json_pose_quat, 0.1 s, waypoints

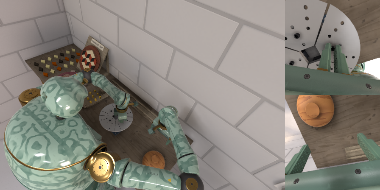R 409 -320 192, 0 0 -100, 13 99 0, 99. L 382 -65 127, 0 0 -100, -69 -72 0, 8. Base. Camera -29 -420 992, 58 33 -75, 59 -80 10
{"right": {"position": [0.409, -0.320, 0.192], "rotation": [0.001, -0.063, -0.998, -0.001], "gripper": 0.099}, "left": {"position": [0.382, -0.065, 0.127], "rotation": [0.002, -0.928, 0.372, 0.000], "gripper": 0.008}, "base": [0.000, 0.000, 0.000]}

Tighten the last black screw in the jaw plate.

{"right": {"position": [0.409, -0.319, 0.193], "rotation": [-0.001, -0.063, -0.998, -0.001]}, "left": {"position": [0.382, -0.065, 0.126], "rotation": [0.002, -0.937, 0.349, 0.000], "gripper": 0.024}, "base": [0.000, -0.001, 0.001]}
